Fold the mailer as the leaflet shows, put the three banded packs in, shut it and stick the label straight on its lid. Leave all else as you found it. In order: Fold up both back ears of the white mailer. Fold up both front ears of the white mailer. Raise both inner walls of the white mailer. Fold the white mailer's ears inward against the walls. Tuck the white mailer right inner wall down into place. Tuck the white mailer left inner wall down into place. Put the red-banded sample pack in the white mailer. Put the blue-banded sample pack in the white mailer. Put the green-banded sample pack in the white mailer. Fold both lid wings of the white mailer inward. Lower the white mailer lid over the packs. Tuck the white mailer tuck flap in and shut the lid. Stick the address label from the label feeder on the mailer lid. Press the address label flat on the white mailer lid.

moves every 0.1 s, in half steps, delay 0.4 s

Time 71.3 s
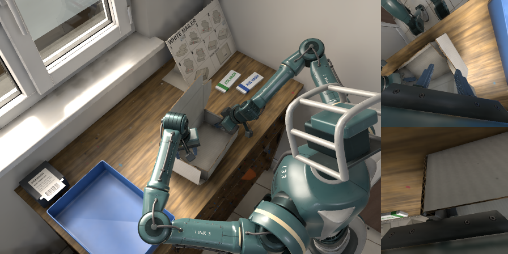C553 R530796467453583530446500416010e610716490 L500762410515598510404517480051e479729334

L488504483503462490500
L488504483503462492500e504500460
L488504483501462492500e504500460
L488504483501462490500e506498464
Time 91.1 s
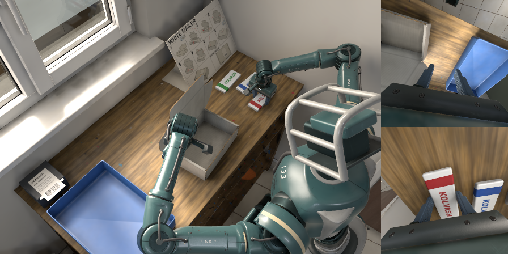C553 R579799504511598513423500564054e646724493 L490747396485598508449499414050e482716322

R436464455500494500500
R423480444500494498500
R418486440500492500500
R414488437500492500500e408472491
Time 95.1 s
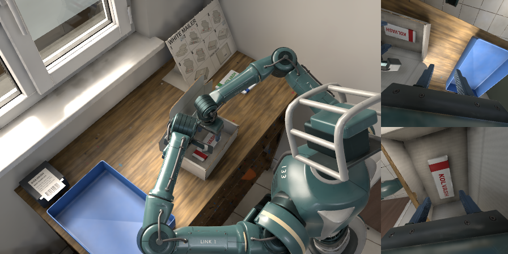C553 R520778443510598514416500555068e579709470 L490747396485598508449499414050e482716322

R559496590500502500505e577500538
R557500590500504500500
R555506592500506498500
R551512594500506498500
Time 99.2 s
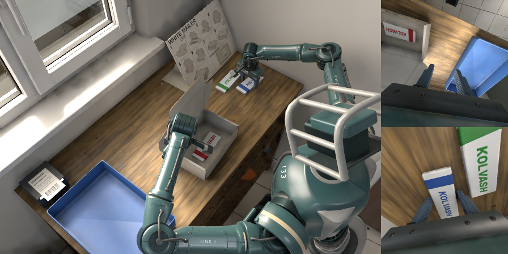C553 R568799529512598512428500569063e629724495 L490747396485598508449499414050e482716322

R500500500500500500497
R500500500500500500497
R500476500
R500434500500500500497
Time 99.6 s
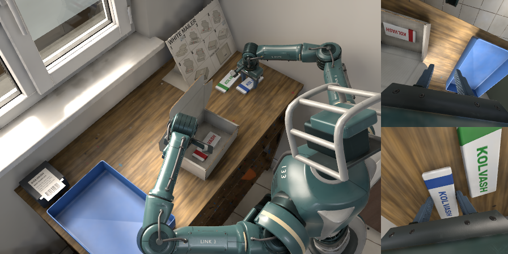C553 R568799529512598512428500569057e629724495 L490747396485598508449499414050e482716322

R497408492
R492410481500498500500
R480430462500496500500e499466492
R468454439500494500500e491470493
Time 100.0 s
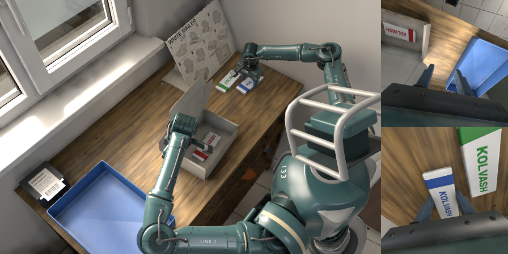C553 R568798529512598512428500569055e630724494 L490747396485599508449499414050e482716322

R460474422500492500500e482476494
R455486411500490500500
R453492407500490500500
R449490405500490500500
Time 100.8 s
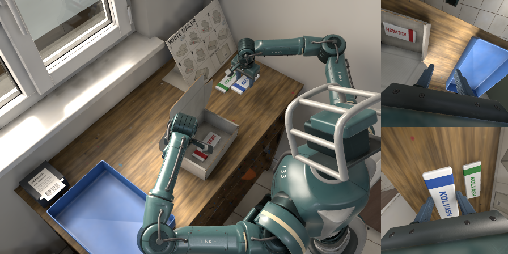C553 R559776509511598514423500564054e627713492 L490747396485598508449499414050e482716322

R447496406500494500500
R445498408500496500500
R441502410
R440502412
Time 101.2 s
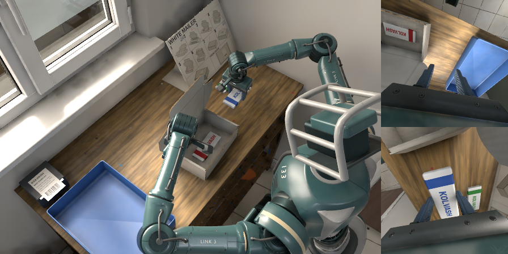C553 R548775487510598515418500558054e616710490 L490747396485598508449499414050e482716322

R440504412
R438504411500500502500e425494450
R438506411
R438504411
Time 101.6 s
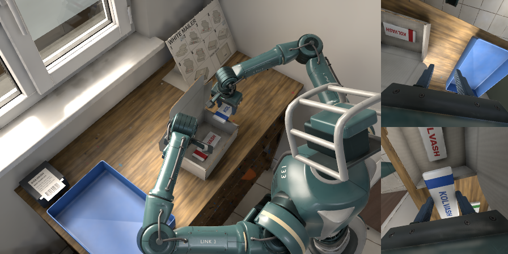C553 R536774467510598515417500555054e601707484 L490747396485598508449499414050e482716322

R455504431
R477502466
hold
hold
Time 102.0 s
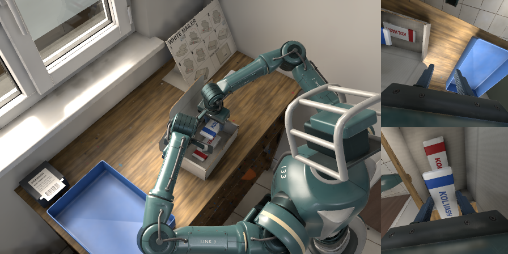C553 R524775448510598515417500555054e585706474 L490747396485598508449499414050e482716322

R500500500
R500516500
R500548500
R500574502
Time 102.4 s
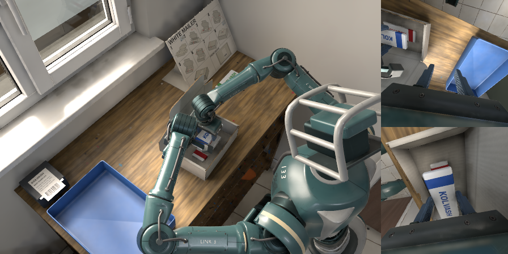C553 R518776439510598514417500555054e578707468 L490746396485598508449499414050e482716322

R500578502
R500564500
R500544500
R500524500500500500514
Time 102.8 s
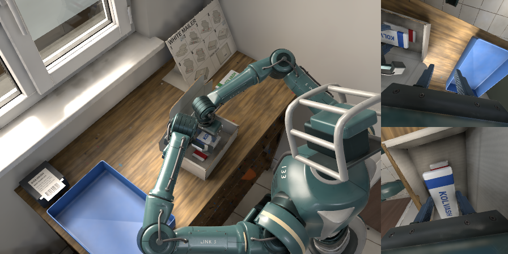C553 R518780439510598514417500555054e577709468 L490746396485598508449499414050e482716322

hold
R500502500
hold
hold
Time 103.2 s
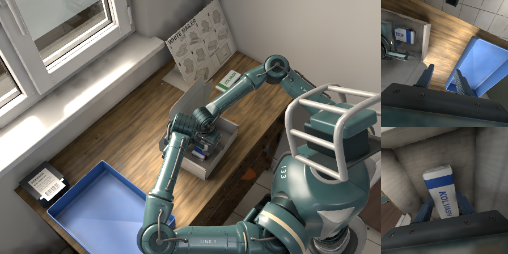C553 R518794439510598514417500555054e575716469 L490747396485598508449499414050e482716322

hold
R502476502
R505432507e516460502
R511406515e529444507
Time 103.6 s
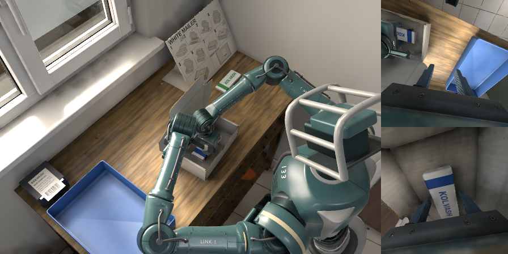C553 R518795439510598514417500555068e574717469 L490747396485598508449499414050e482716322

R520408526
R532434545
R546460567
R556480582
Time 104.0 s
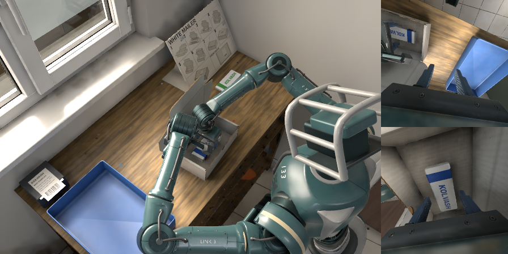C553 R519786440510598514417500555068e576714469 L490747396485599508449499414050e482716322

R560490588
R557494592500500500508
R551498595
R540502598e560508528
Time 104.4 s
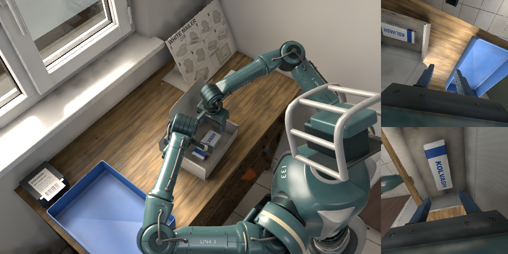C553 R524774449510598514417500555068e586706475 L490747396485599508449499414050e482716321

R528508603500502498500e544512520
R518512606e534518517
R513518608500504498500e521522514
R509518609e513518509
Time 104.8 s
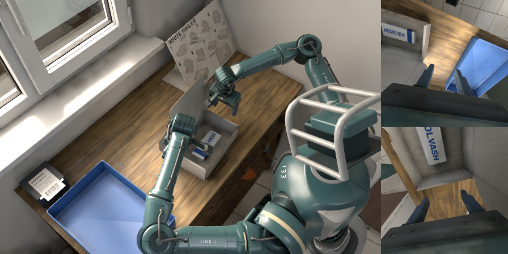C553 R537773471509599514416500555076e602707484 L490747396485598508449499414050e482716321

R507518609
R507516609502502500500
R507516609502504500500
R507516607
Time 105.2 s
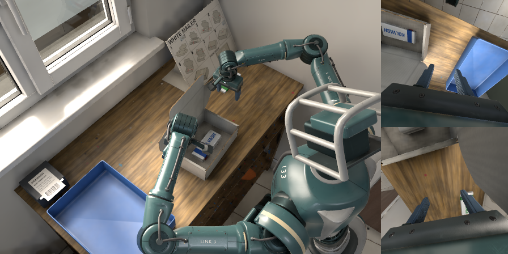C553 R540776493510599514418501557076e610710488 L490747396485598508449499414050e482716322

R505518607500502500500
R504514585
R502506542
R499500510502500502500
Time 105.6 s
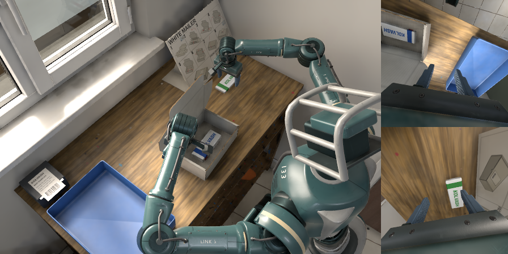C553 R542779516511598514419501558076e609715490 L490746396485598508449499414050e482716322

hold
hold
R502532502
R504560502
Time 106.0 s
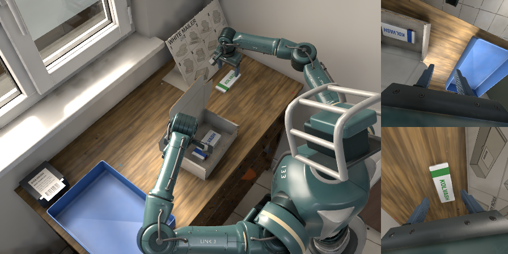C553 R542782530511598513419501559076e604720489 L490747396485598508449499414050e482716322

R506572503
R502560502
R500546502
R500536500
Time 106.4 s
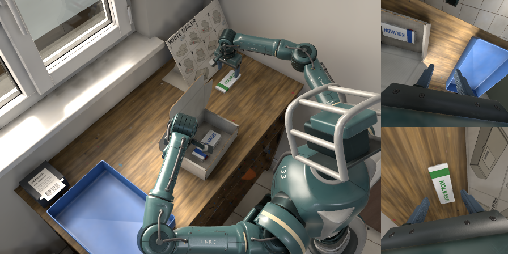C553 R543786530510599514419500559076e605721490 L490747396485598508449499414050e482716322

R500520500
hold
hold
R500500500500500500497
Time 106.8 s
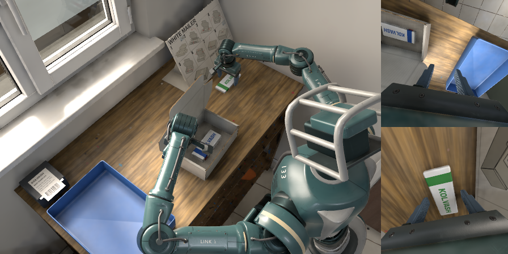C553 R543797531510599514419500559076e604727490 L490747396485598508449499414050e482716322

hold
hold
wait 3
R500500500500500500497
hold
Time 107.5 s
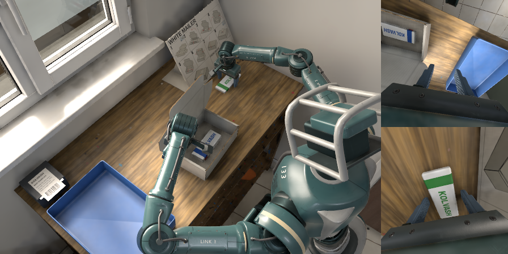C553 R543799531510599514419500559076e604728491 L490747396485598508449499414050e482716322

R500500500500500500497
hold
R500500500500500500497
hold
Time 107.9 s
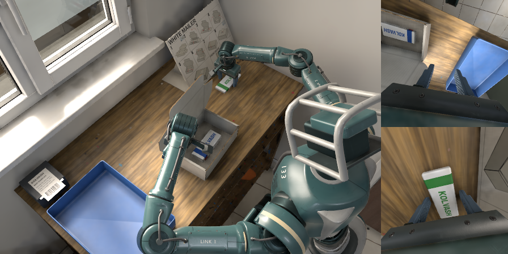C553 R543799531510599514419500559070e604728491 L490747396485598508449499414050e482716322

R500500500500500500497
hold
R500500500500500500497
hold
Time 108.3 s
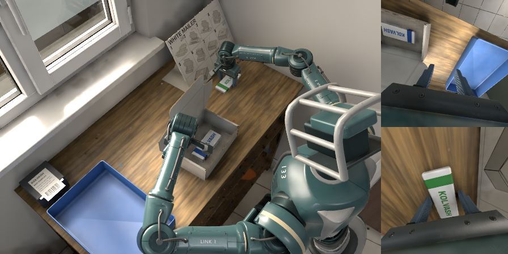C553 R543799531510599514419500559064e604728491 L490747396485598508449499414050e482716322

R500500500500500500497
hold
R500492500500500500497
R500454500
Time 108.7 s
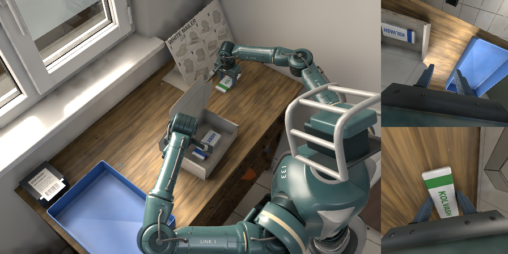C553 R543799531510599514419500559058e604728491 L490747396485598508449499414050e482716322

R500412496500500500497
R500400480
R500418462e519450496
R498446436500498500500
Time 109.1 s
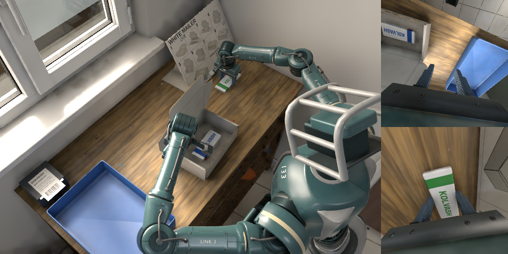C553 R543799531510599514419500559055e604728491 L490747396485598508449499414050e482716322

R499468411
R497484393500496500500
R497490387
R497492385
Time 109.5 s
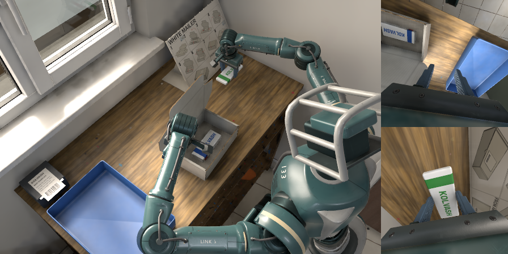C553 R543779526510598514419500559054e607719490 L490747396485599508449499414050e482716322

R497492385498498500500
R493492385498496500500e487476489
R487492386
R475496391500498500500
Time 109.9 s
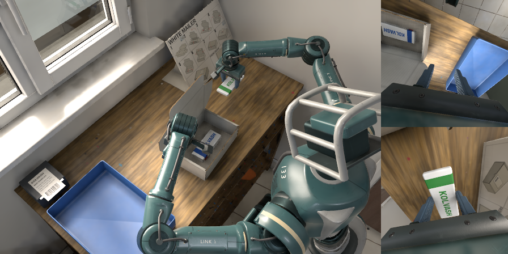C553 R543776504510598515418499557054e613713490 L490747396485599508449499414050e482716322

R462500396
R449502403
R439504404
R435504403e414492451
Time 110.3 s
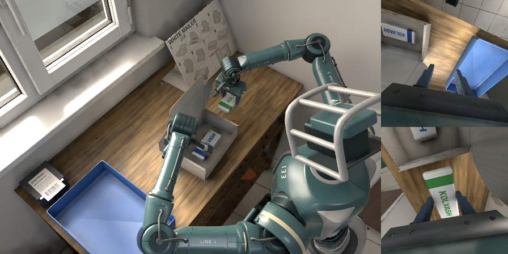C553 R542774480510598515417500555054e611709488 L490747396485598508449499414050e482716322

R435504405
R435504405
R438506411
R462504442
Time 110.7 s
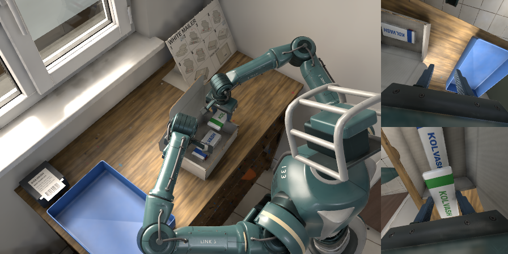C553 R531775459510598515417500555054e597707482 L490747396485598508449499414050e482716322

R486500479
hold
hold
hold
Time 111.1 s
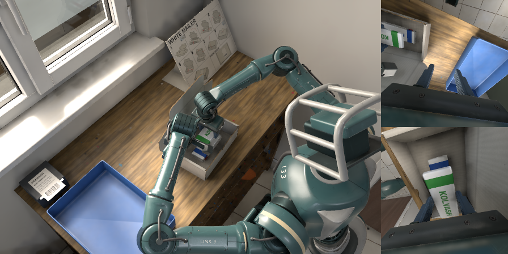C553 R518776440510598514416501555054e580707470 L490747396485598508449499414050e482716322

hold
R500528502
R500556502
R500568500
R500556500
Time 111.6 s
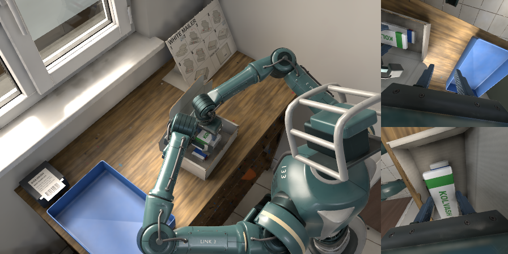C553 R518776439510599514417500555054e578707468 L490747396485598508449499414050e482716322

R500542500
R500528502502500500514
R500514500 L499494506
R502498500500500500500 L499484514502500500500e505480509
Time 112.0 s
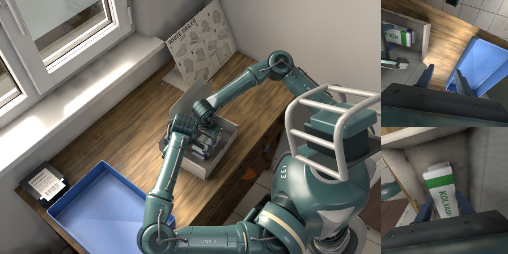C553 R518785439510599514417500555054e576712469 L490747396485599508449499414050e482716322

R505456507e514472501 L494458536502502502500e509458527
R510416517 L490432557503502506500e517440548
R523410532 L489416571503502506500e524432563
R537436552 L489414573505502507500e534428564
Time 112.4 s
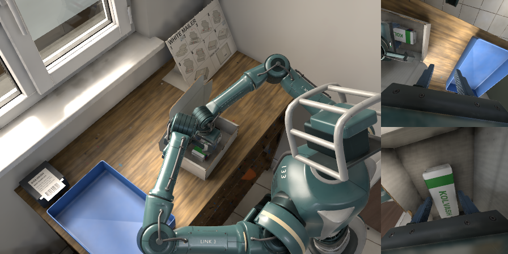C553 R518791439510598515417500555068e575715469 L490746396485599508449499414050e482716322

R551464573 L490420577503502506500e540434566
R560482586 L498430580503502506500e539448574
R561490593500498500500 L509454589e538468584
R556492588500496500497 L521476595504500504500
